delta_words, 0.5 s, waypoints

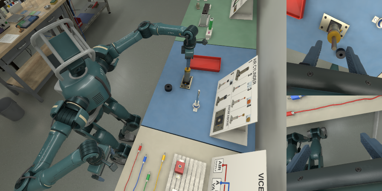R -279 799 209, 0 100 0, -29 0 -96, 110. L 174 784 809, 0 100 0, -16 0 -99, 52. Base. Camera 1844, -11 80 59, 99 14 0

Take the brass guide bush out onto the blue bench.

R right 0 L down 60 tipaway 0 close 4 B500500500
